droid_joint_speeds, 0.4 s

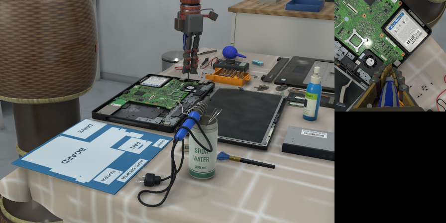R joints 15 26 43 91 -1 20 144, 517 -135 63, 0 0 -100, -36 93 0, 11. Torso joints 265. Base. Camera 416 -1443 457, 2 92 -39, 100 -2 1

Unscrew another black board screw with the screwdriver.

[0.00, 0.01, -0.01, 0.00, -0.01, 0.00, -1.53, 0.99, 0.000, 0.000, 0.000, 0.000]
